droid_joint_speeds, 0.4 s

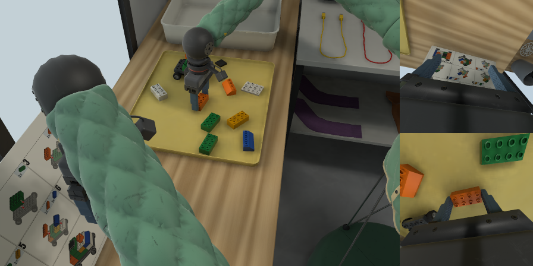R joints 109 48 -113 111 -81 78 -106, 728 -215 23, 0 0 -100, 25 97 0, 65. L joints 119 51 -99 96 109 -101 45, 774 322 288, 0 0 -100, 0 100 0, 110. Torso joints 451. Camera 539 631 780, 15 -67 -73, -98 -20 -3

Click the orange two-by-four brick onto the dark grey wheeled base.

[0.03, 0.02, 0.02, 0.00, 0.03, 0.04, -0.02, 0.54, 0.00, 0.00, 0.00, 0.00, 0.00, 0.00, 0.00, 0.00, 0.000]
